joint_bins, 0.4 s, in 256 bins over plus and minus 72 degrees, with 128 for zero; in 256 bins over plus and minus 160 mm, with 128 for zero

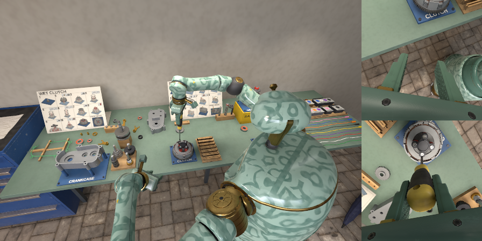R joints 119 4 -92 68 -112 119 -3, 515 11 279, 1 -1 -100, -46 89 -1, 32. L joints 67 89 -60 125 134 -65 -24, 404 274 174, 22 -63 -74, -94 -34 1, 42. Torso joints 306. Base. Camera 34 467 865, 54 -52 -67, -70 -71 -1

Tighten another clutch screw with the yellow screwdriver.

132 127 123 127 136 124 37 52 128 128 128 128 128 128 128 98 127 128 128 128
